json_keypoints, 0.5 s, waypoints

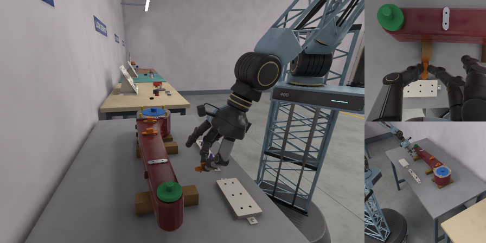R 750 -113 151, 26 -29 -92, -61 -79 8, 5, tips 0 -15 175, 30 95 176, 0 14 177, -30 95 177. Camera 1149 125 441, -72 -60 -34, -64 77 1
{"arm": {"points": [719.0, -78.6, 261.6, 757.7, -103.3, 150.0, 742.3, -123.2, 151.9], "thumb": [0.0, -14.6, 174.9], "index": [30.3, 95.0, 176.3], "middle": [0.0, 14.1, 176.7], "ring": [-30.3, 94.5, 176.6]}}

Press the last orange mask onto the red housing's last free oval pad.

{"arm": {"points": [762.0, -170.7, 296.8, 799.8, -198.0, 185.8, 787.6, -213.8, 187.4], "thumb": [0.0, 7.4, 164.0], "index": [30.3, 94.9, 176.4], "middle": [0.0, -16.6, 160.0], "ring": [-30.3, 94.4, 176.7]}}
